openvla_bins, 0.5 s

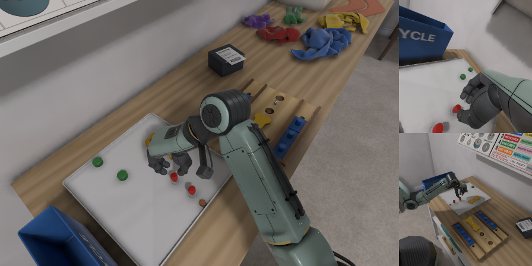R -72 96 563, 3 63 78, -96 -20 20, 25, tips 19 34 148, 30 78 150, 8 79 150, -13 49 80. Base. Camera 573, -3 -63 -78

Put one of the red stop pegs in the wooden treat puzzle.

129 142 147 128 128 128 57 128 128 128 128 128 128 128 128 128 128 128 128 128 128 128
